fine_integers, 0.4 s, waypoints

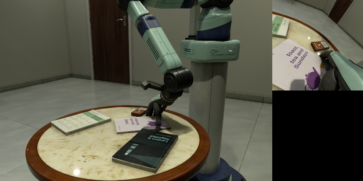R 157 -319 477, -3 -19 -98, -100 1 3, 96, tips 18 -23 117, 22 117 118, 6 119 118, -12 118 116, -28 108 100. Camera 970 -553 829, -95 19 -25, 21 98 -2
15673,-31914,47682,20960,-21160,1709,9600,1813,-2294,11701,2188,11686,11789,602,11853,11809,-1170,11794,11553,-2811,10822,9968

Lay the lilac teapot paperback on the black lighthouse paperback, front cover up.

18276,-26681,47311,18499,-23325,1489,9600,1291,-457,12310,1993,10130,12340,352,11007,12107,-1170,11291,11753,-2809,10806,9997
